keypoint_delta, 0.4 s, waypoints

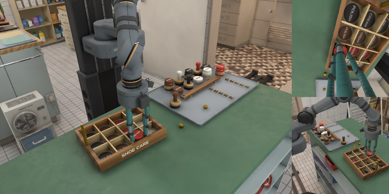R -63 547 642, -1 100 0, -100 -1 -9, 49. Base. Camera 602, -3 53 85, 100 5 0

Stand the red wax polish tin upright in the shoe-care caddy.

R500500500518500501482500498 B500500500
